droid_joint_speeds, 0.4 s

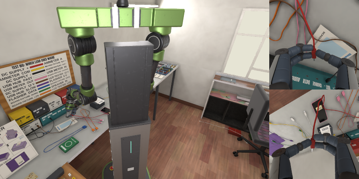R joints -45 4 111 -41 -109 -80, 439 33 1085, 22 19 -96, -42 90 8, 4, tips 0 -14 128, 12 7 131, -12 7 131. L joints 29 2 75 -33 -96 -53, 363 446 854, 7 4 -100, -88 47 -4, 5, tips 0 11 127, 12 -11 130, -12 -11 131. Torso joints 826. Base. Camera -778 130 1757, 84 -20 -50, -23 -97 2

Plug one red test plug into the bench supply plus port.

[0.47, -0.46, 0.51, 0.00, -0.09, 0.47, 1.00, 0.000, 0.000, 0.000, 0.000, 0.000, 0.000, 0.000, 0.000, 0.000, -0.45, -0.08, 0.65, -0.18, -0.11, -0.93, 1.00, 0.000, 0.000, 0.000, 0.000, 0.000, 0.000, 0.000, 0.000, 0.000, 0.000, 0.000, 0.000, 0.000]
